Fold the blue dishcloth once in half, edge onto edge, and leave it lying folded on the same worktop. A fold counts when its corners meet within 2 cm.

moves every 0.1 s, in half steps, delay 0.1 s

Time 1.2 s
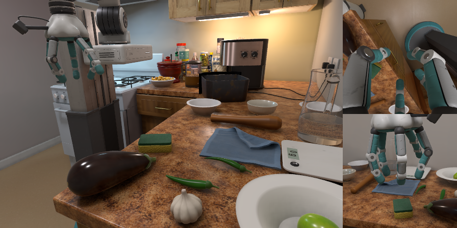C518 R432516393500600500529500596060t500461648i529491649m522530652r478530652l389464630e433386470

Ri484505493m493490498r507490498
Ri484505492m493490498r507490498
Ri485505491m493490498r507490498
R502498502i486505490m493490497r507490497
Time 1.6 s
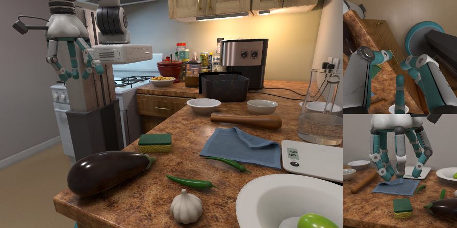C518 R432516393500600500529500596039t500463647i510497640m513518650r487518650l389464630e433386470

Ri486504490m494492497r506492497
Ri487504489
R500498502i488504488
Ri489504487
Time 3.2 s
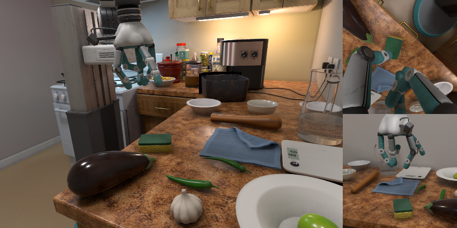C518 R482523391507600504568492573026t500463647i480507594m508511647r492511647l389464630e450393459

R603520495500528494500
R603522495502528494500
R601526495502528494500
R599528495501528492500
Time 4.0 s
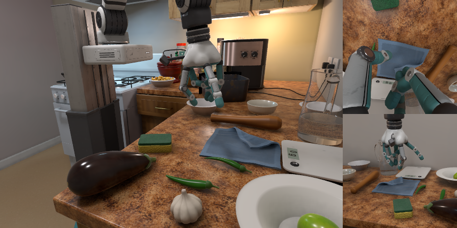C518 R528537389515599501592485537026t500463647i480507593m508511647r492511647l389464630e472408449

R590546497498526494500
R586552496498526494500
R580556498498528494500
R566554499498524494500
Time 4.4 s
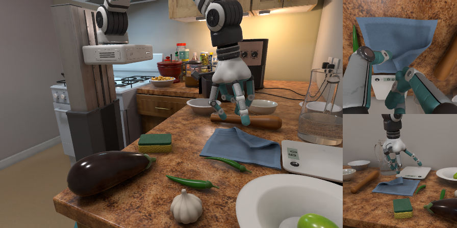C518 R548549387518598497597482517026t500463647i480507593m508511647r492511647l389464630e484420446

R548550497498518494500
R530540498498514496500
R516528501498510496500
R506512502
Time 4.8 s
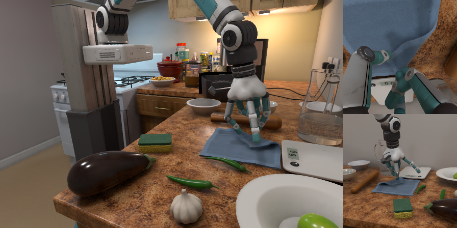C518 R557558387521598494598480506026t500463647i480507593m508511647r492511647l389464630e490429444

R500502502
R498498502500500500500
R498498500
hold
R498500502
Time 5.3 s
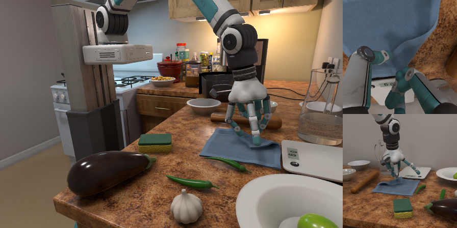C518 R557559387521598494598479506026t500463647i480507593m508511647r492511647l389464630e490429444

R500508502498500500500
R504518502496500500500
R504522500
R502520500
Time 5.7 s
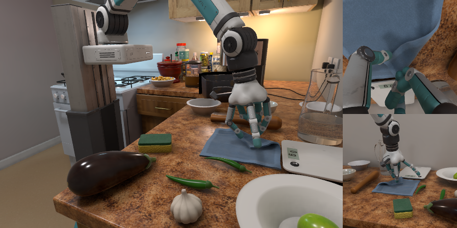C518 R558562387521597493598479506026t500463647i480507593m508511647r492511647l389464630e491431444

R498516502
R498510502
hold
hold
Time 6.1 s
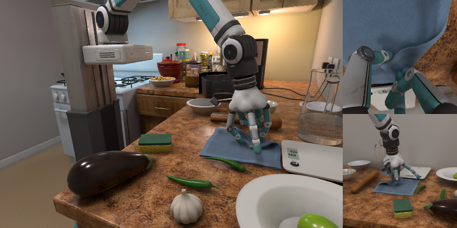C518 R558565387521597493598479506026t500463647i480507593m508511647r492511647l389464630e492433443

R498498502
hold
hold
R496498502
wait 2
Rt500502500
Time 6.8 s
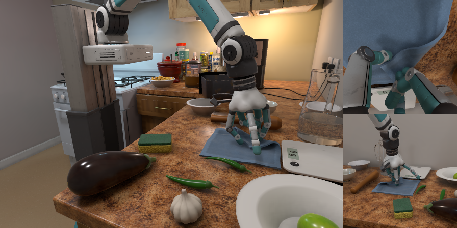C518 R558565387521597493598479506026t500463647i480507593m508511647r492511647l389464630e492433443

Rt500510503
Rt500512502
Rt500512502
Rt500517498
Rt500519495
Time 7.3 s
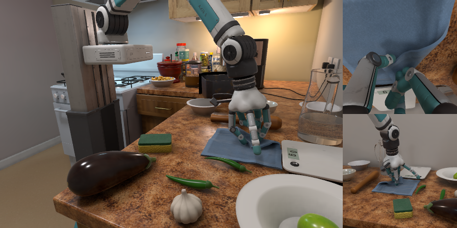C518 R558565387521597493598479506017t500476649i480507593m508511647r492511647l389464630e492433443

Rt500521492
Rt500515494
Rt500508496
hold
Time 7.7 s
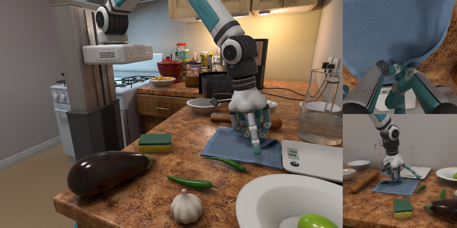C518 R558565387521597493598479506003t500498643i480507593m508511647r492511647l389464630e492433443

hold
Rt500488501
Rt500489500
Rt500486502
Rt500486502
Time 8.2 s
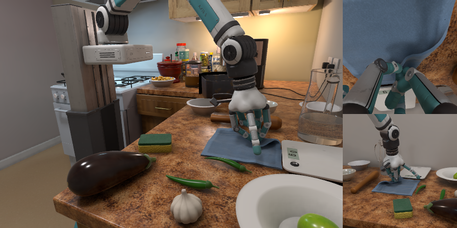C518 R558565387521597493598479506008t500490642i480507593m508511647r492511647l389464630e492433443

Rt500484503
Rt500481504
Rt500487503
Rt500493501
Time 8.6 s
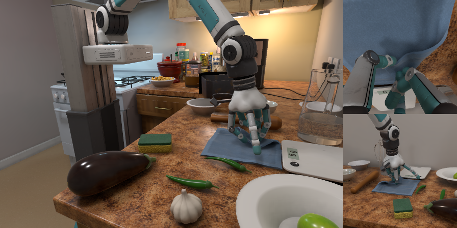C518 R558565387521597493598479506022t500470646i480507593m508511647r492511647l389464630e492433443

hold
hold
hold
R500490500502502502500
R502482500506504506500
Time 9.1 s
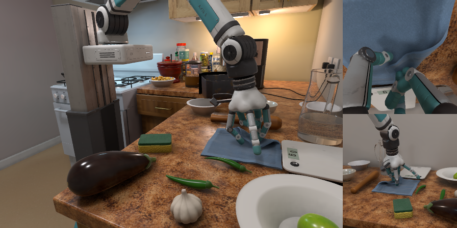C518 R558565387521598493598480506024t500466647i480507593m508511647r492511647l389464630e492433443

R510484501507502511500
R514490499505500514500
R508496501503500510500
hold
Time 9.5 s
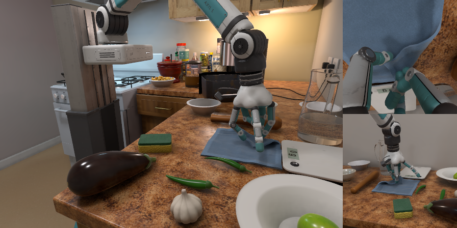C518 R560562387513599497599488504024t500466647i480507593m508511647r492511647l389464630e494437444

hold
R502502500502500504500
R506508500505498510500
R504514500505498510500
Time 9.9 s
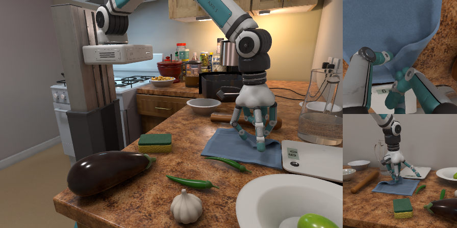C518 R560563387509600498599491504024t500466647i480507593m508511647r492511647l389464630e495440443

R500514500501500508500
R498510502
R498506502
hold
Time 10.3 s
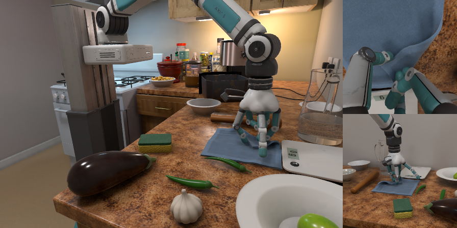C518 R560566387504600500600496504024t500466647i480507593m508511647r492511647l389464630e497444443

hold
R498498502
hold
Rt500510500
Rt500512502
Rt500512502
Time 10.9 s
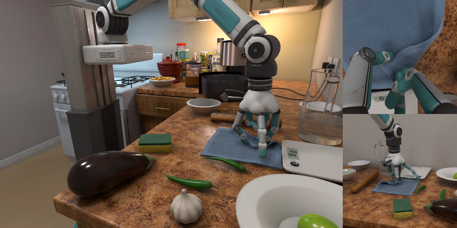C518 R561566387505600500600495504021t500471647i480507593m508511647r492510647l389464630e496444443

Rt500514500
Rt500518496
Rt500520493
Rt500515494
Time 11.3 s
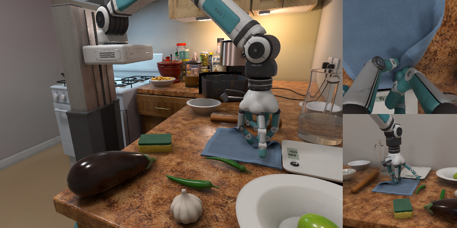C518 R560566387505600500600496504008t500489646i480507593m508511647r492511647l389464630e496444443

hold
Rt500506496
hold
hold
R498494502
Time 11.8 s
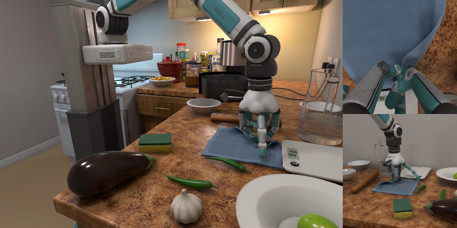C518 R560566387505600500600496504005t500498643i480507593m508513648r493513648l389464630e496444443

R498488500500498500500
R496484498498496500500
R494482496496494500500m499497499
R492484495496490500500
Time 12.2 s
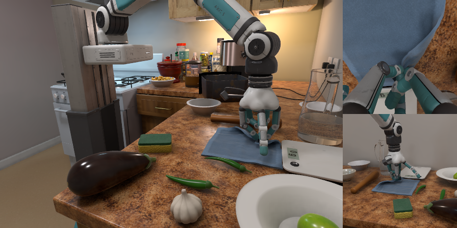C518 R560564386505600498600496507004t500499642i480507593m508512648r492512647l389464630e496441443

R490486493496488500500
R494490496496492500500
hold
hold
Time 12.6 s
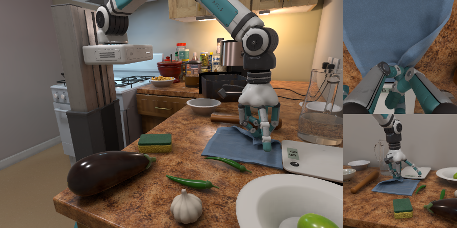C518 R559562385505600496599496513003t500500641i480507593m508512648r492511647l389464630e495439443

R498498500
hold
hold
hold
R492496495500492500500
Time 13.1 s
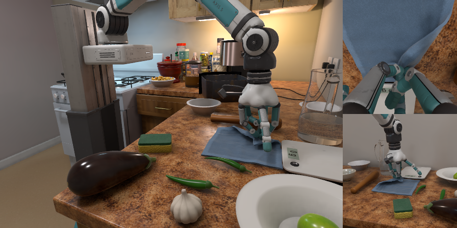C518 R559562385505600496599496513003t500500641i480507593m508512648r492511647l389464630e495440443

R487494487498482500500
R483494481498474498500
R483494479498468498500
R486494475496464500500
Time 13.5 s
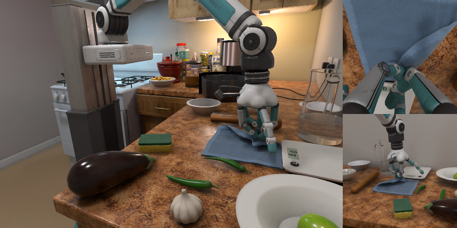C518 R556561381506600496595495531003t500500641i480507593m508512648r492511647l389464630e493439441

R486494473496464500500
R488498475500464500500
R492498473500464500500
R496498472500464500500
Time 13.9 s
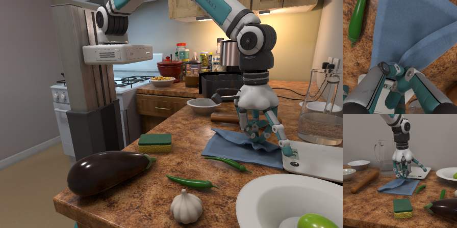C518 R554561374507600497582496557002t500500641i480507593m508511648r492511647l389464630e491442438

R500500472500464500500
R504502472498464498500
R506502472498464498500
R506502474500466500500
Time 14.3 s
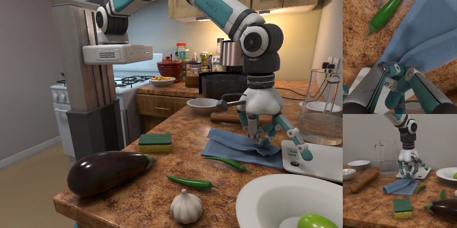C518 R555562368508600499563495577002t500500641i480507593m508511648r492511647l389464630e491449435

R508506475502468498500
R510510477502470498500
R507512480502474498500
R507510486504482496500
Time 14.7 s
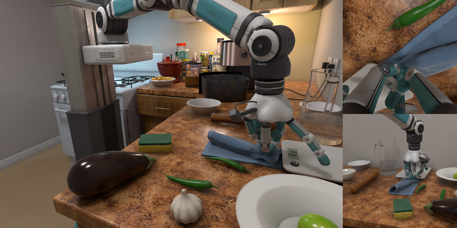C518 R557564362509600503544493590002t500500641i480507593m508511648r492511647l389464630e491462433

R503508492504490496500
R500506498
R500500500500498500500
hold
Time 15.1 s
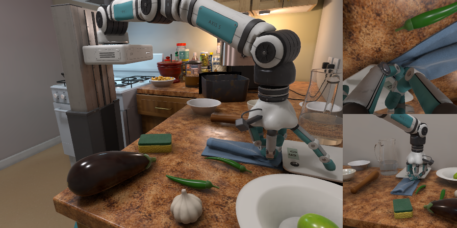C518 R558566361510599506539491592002t500500641i480507593m508511648r492511647l389464630e490469432

R498498504
hold
hold
Rt500490505
Rt500486503
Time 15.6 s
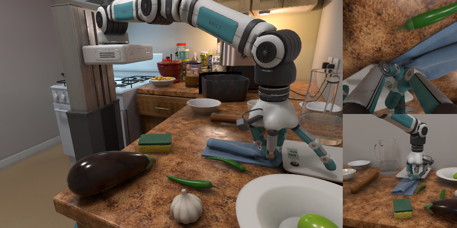C518 R558566361510599506539491592002t500500641i480507593m508511648r492511647l389464630e490469432

Rt500486503
Rt500486502
Rt500486501
Rt500485501
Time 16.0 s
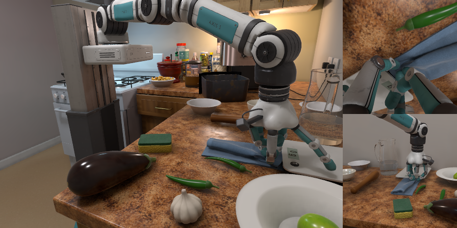C518 R558566361510599506539491592014t500482646i480507593m507510647r492511647l389464630e490469432

Rt500486501
hold
hold
hold
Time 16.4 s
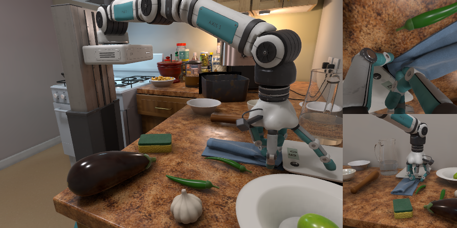C518 R558566361510599506539491592024t500466647i480507593m507510647r492511647l389464630e490469432

hold
R498486504
R496474504
R494464506498500500500
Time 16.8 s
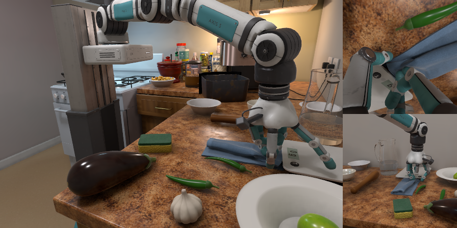C518 R558563361510599506539491592024t500465647i480507593m507510647r492511647l389464630e490466432

R487462511
R476460522
R461466533498502500500
R448476546498502502500
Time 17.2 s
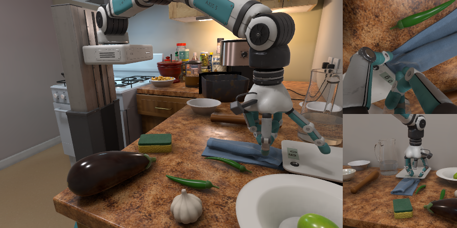C518 R553556365510599504539492592024t500465647i480507593m507510647r492511647l389464630e488448434

R438486556498502504500
R434496559
R436504559500502502500
R442512554500502504500
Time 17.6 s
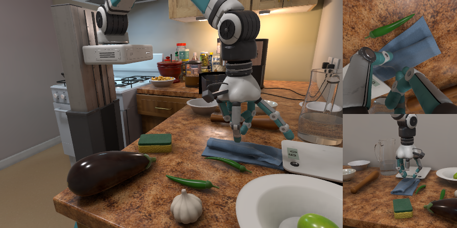C518 R539555377509600503541494591024t500465647i480507593m507510647r492511647l389464630e483429438

R449516544498502504500
R461520533
R474518522
R485512513
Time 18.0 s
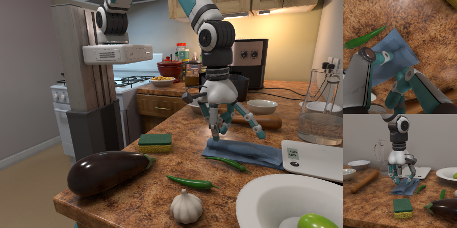C518 R531559385507600501542496591024t500465647i480507593m507510647r492511647l389464630e481424440

hold
hold
hold
R498508498500502502500
R498518496
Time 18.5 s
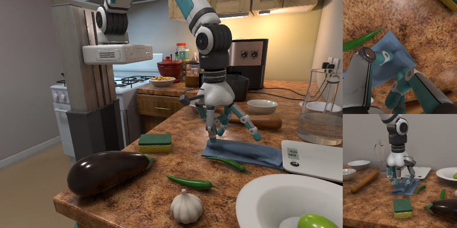C518 R530560385507600501542496591024t500465647i480507593m507510647r492511647l389464630e482425440

R500522498
R498520500
R498518502
R498510502
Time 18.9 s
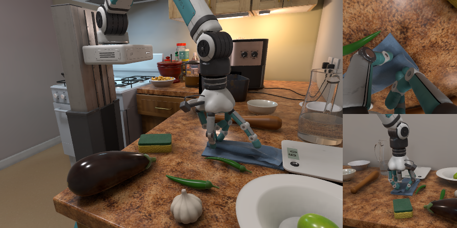C518 R530565384506600502543496590024t500465647i480507593m507510647r492511647l389464630e483429438

R500504502
hold
hold
R498498502
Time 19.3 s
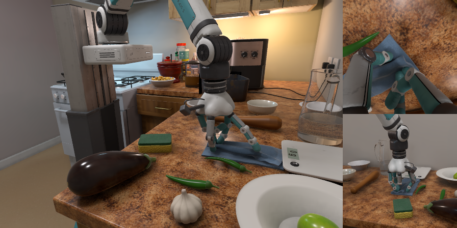C518 R530566384506600501543496590024t500465647i480507593m507510647r492510647l389464630e483429438

Rt500511500
Rt500512502
Rt500512502
Rt500514499
Rt500518496
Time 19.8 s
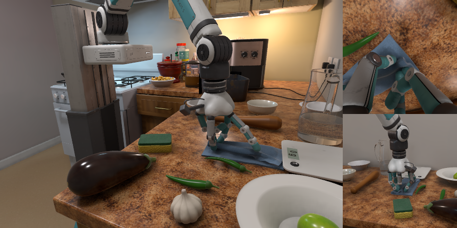C518 R530566384506600501543496590016t500478649i480507593m507510647r492510647l389464630e483429438

Rt500520493
Rt500515494
hold
Rr501498499
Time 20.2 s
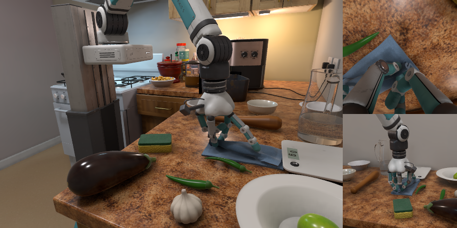C518 R530566384506600501543496590008t500493646i480507593m507512647r492512648l389464630e483429438

hold
hold
R502490502492500503500
R504480502483498507500
R506470502477494510500
